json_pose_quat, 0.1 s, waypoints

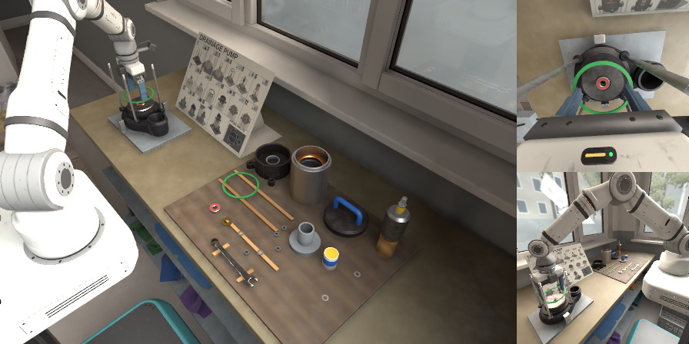R 488 492 130, 0 1 -100, 1 -100 -1, 79. Base. Camera 45 -650 809, 49 55 -68, 74 -67 -1
{"arm": {"position": [0.488, 0.492, 0.130], "rotation": [0.004, -1.000, -0.003, -0.002], "gripper": 0.079}, "base": [0.000, 0.000, 0.000]}

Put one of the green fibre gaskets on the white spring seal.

{"arm": {"position": [0.488, 0.492, 0.122], "rotation": [0.000, -1.000, 0.000, 0.000], "gripper": 0.083}}
